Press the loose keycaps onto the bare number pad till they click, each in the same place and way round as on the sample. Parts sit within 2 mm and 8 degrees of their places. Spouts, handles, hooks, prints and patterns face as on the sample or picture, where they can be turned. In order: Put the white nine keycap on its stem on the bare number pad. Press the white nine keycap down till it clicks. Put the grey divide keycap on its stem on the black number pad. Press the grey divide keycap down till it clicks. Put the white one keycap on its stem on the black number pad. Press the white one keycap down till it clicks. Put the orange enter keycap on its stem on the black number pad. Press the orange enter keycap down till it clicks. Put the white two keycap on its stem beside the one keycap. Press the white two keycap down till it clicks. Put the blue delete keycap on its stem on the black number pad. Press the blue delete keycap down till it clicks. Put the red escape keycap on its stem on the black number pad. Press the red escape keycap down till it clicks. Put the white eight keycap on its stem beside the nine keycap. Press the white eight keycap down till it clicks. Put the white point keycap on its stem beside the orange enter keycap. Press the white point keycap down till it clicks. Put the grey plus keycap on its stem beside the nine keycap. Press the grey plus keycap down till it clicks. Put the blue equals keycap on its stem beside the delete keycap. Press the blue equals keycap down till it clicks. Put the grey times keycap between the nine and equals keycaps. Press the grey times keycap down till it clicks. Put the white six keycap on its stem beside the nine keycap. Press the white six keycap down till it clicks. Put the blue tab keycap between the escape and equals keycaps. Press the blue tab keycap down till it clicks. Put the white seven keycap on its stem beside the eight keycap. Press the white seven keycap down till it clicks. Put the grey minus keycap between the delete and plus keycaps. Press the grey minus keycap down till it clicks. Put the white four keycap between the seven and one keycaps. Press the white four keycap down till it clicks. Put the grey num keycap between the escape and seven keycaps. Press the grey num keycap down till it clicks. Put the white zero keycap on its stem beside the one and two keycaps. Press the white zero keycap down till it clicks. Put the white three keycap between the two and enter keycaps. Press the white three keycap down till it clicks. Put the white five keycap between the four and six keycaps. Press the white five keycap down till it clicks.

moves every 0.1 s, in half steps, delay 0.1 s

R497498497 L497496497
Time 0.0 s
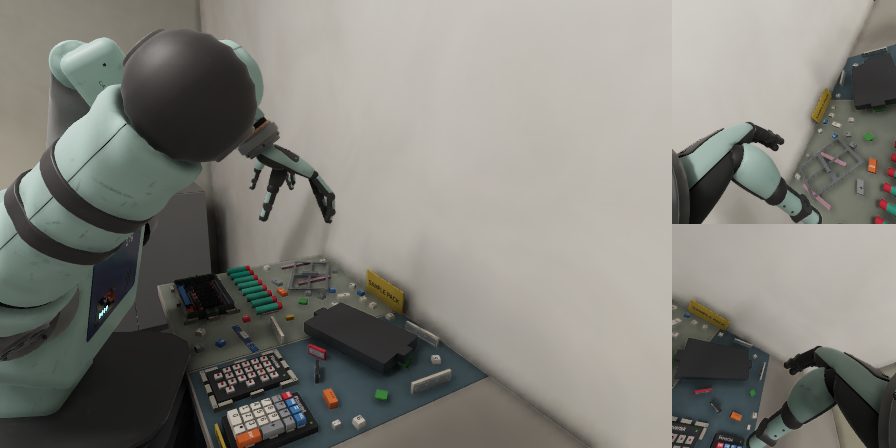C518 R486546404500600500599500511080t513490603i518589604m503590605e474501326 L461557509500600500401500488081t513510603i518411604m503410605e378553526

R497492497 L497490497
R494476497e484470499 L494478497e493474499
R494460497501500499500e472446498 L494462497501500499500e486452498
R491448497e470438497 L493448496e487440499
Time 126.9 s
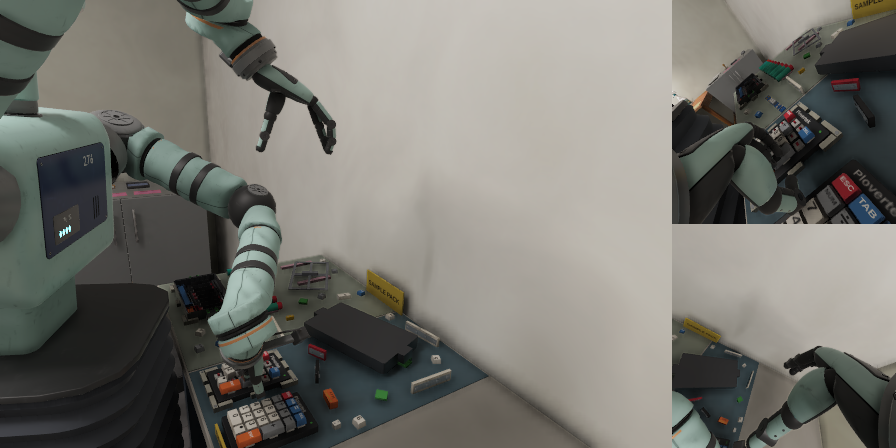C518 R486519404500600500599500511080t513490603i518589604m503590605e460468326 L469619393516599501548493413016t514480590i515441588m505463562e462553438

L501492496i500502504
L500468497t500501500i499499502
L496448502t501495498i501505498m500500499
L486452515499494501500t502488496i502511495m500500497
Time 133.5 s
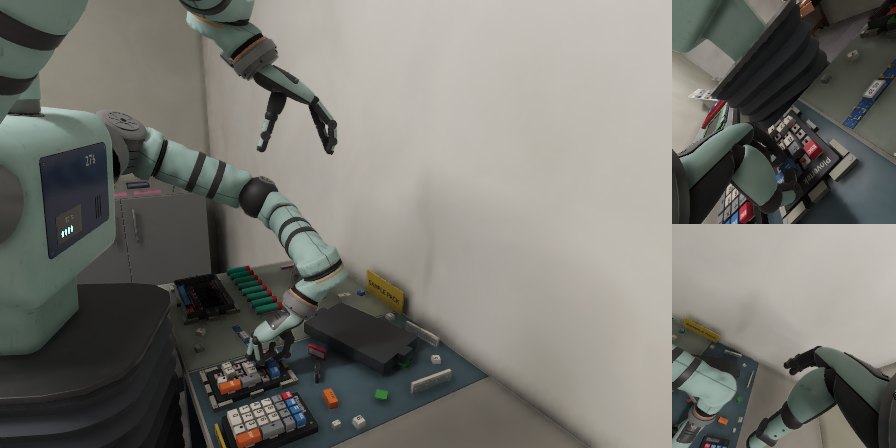C518 R486519403500600500599500511080t513490603i518589604m503590605e460467326 L474618406500600500587500549006t515474590i515450592m505462554e458556474

L499502499
hold
hold
L499500499501500499500t500498499i501502499
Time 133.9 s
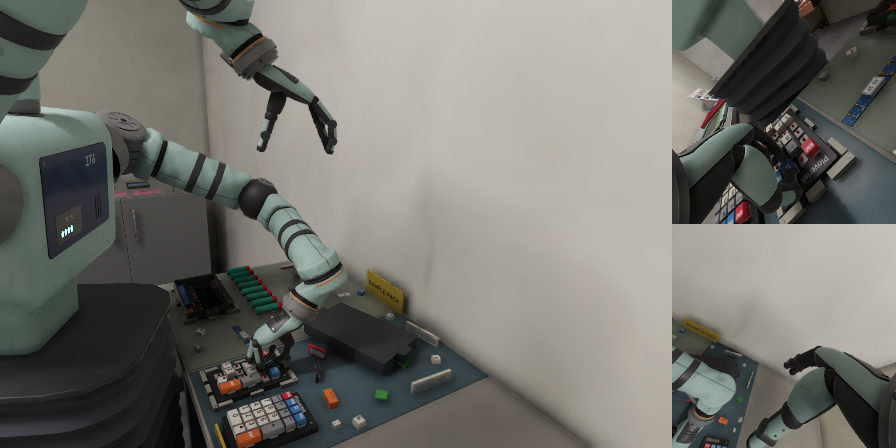C518 R486519403500600500599500511080t513490603i518589604m503590605e460467326 L474619406499600500587500549006t515474590i515450592m505462554e458557473

L499500499504500498500t500499500i500499500
Lt500501500
L497498500t500502500i500498500
L497492500t500503500i500497500
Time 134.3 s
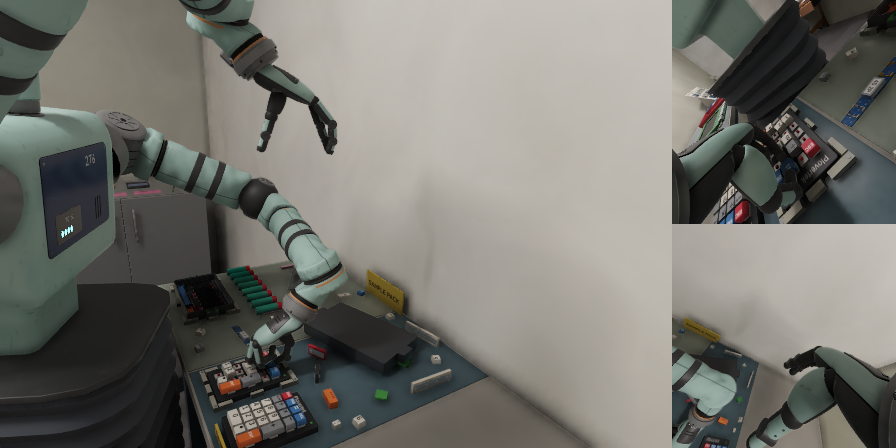C518 R486519403500600500599500511080t513490603i518589604m503590605e460467326 L474619406500600502587499549007t515475591i515450591m505462554e458556473

L500486500t500504500i499496500
L506486503506500500500t499506501i498492500m500501503
L510490507508500500500t499504500i499493500m500500505
L516494509514500500500m500500505
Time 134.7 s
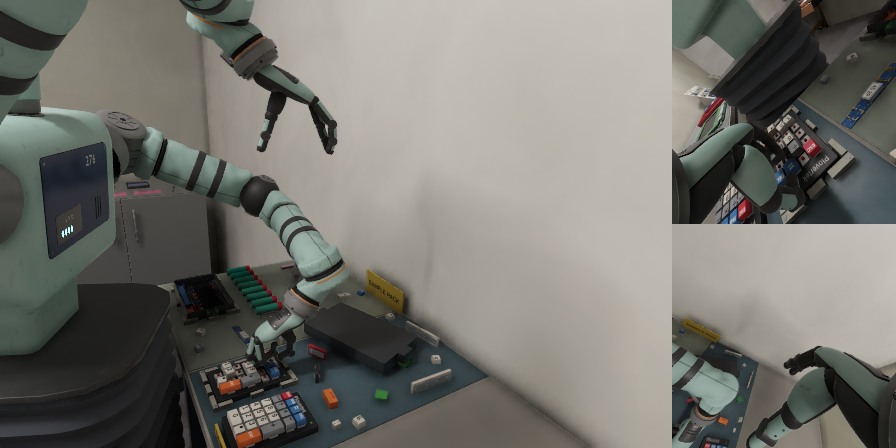C518 R486519403500600500599500511080t513490603i518589604m503590605e460467326 L475617407500600505587498549016t514481591i514442592m505463557e459554472

L519498509518500501500m500500505
L516500507516500501500
L506504503
L501508501
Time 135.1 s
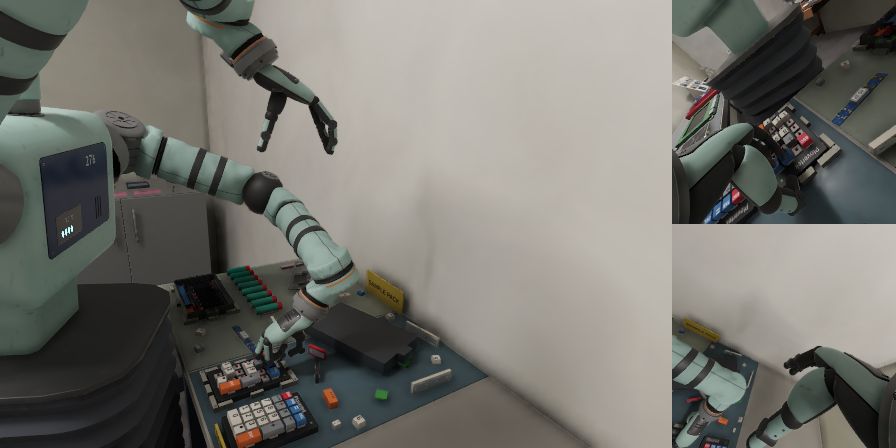C518 R486519403500600500599500511080t513490603i518589604m503590605e460467326 L479618409499599515587493548017t514481591i514440591m505463562e461552468

L500512503501502499500m500500501
L500516503503502497500
L502520504
L503520506i499499504
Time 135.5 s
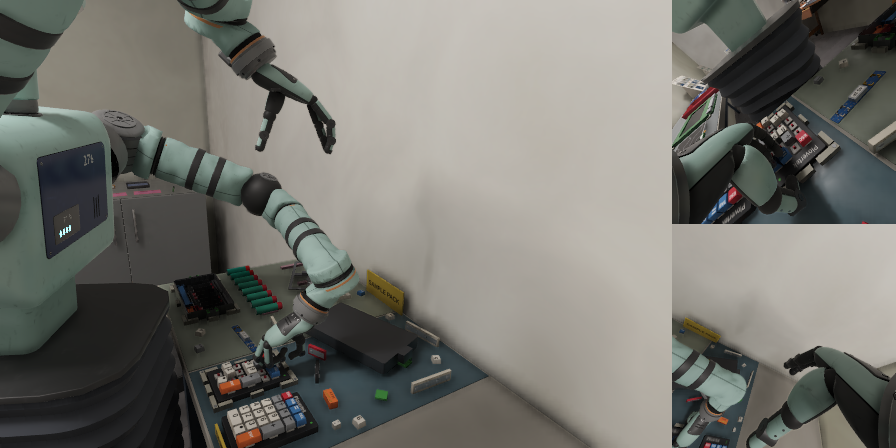C518 R486518403500600500599500511080t513490603i518589604m503590605e460467326 L478619409500599516588493547017t514481591i515441588m505463562e461552467

L503520506
Li498498506
L504520507i498497507
Li498497508
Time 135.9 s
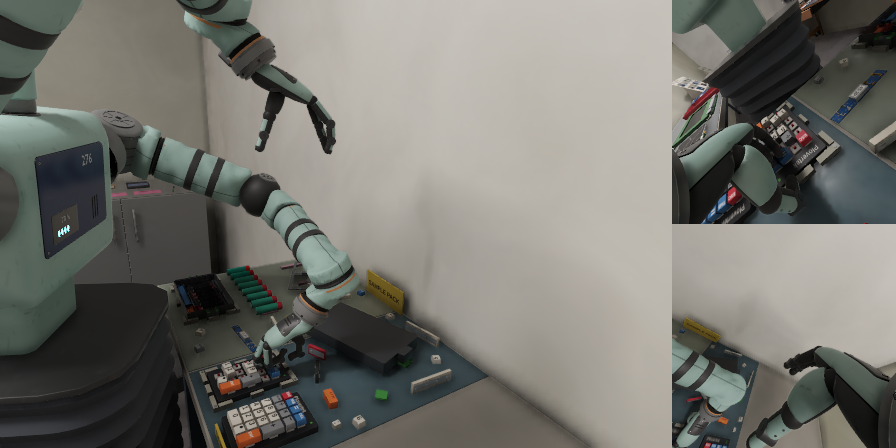C518 R486519403500600500599500511080t513490603i518589604m503590605e460467326 L478619409499599515588494547016t514481591i515442587m505463562e461553466

Li498496508
L504518507t500497500i498498506
L504510507t500498499i499499503
L503494506t500491497i500505500m500500498
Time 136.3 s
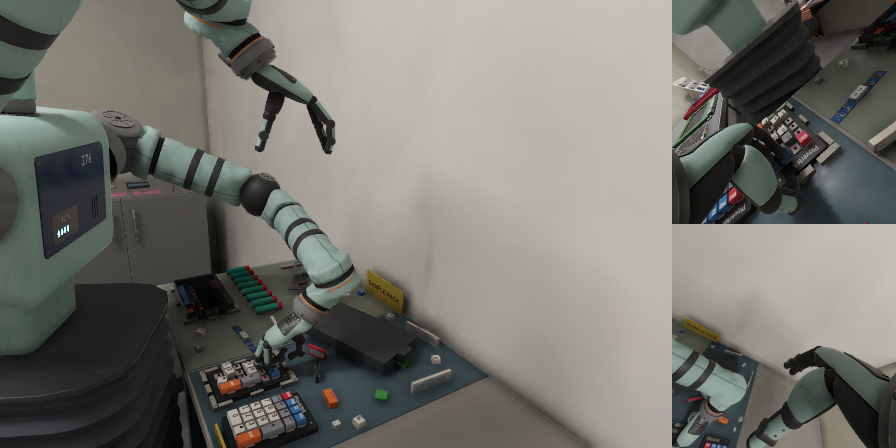C518 R486519403500600500599500511080t513490603i518589604m503590605e460467326 L478619409499599515588494547015t514480590i514441590m505463562e461553467

L503472506t501485494i502513496m500500497
L502450504501500496500t502480492i503519491
L498450514500506497500t502485494i502514493m500500497
L498464528499514499500t500510504i498491505m500500503
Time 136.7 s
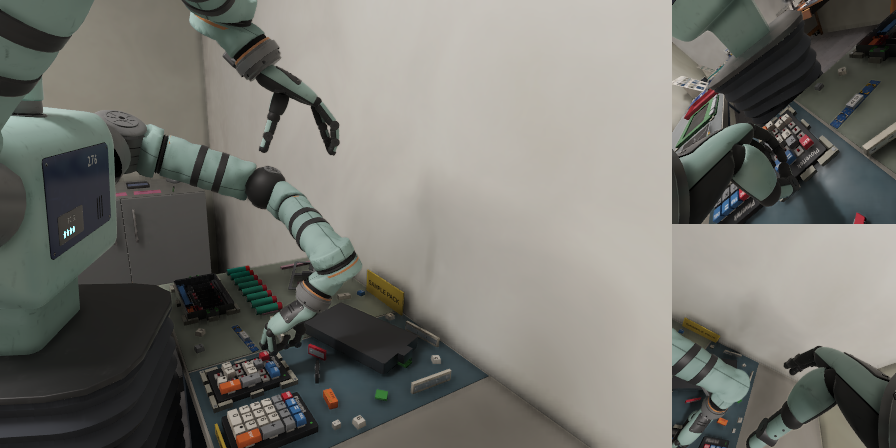C518 R487519403500600500599500511080t513490603i518589604m503590605e460467326 L480612410501599516588492547000t515465585i519455585m505463560e462549469

L506480552497522500500
L515492575496530502500t499512504
L517498590494538503500m500500501
L518498597494542503500t500502501i498498500
